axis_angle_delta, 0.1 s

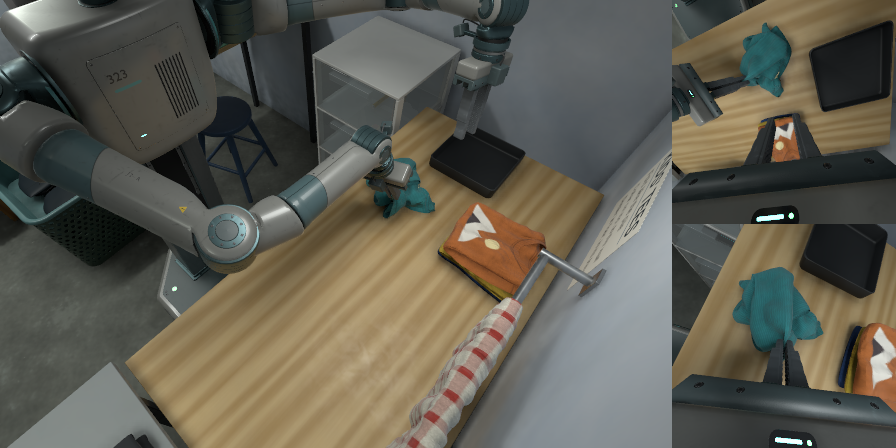R 517 338 855, 6 42 -90, 97 20 16, 5. L 600 469 1035, 11 -15 -98, 17 98 -13, 32. Base. Camera 822 -233 1608, -38 43 -82, 75 67 0

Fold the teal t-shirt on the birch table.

right position: 0.1 -0.6 3.3; rotation: -0.42 0.14 -0.90 1.4; gripper: 0.0
left position: 0.0 0.4 0.7; rotation: -1.00 0.10 0.00 1.5
base: 0.0 0.0 0.0
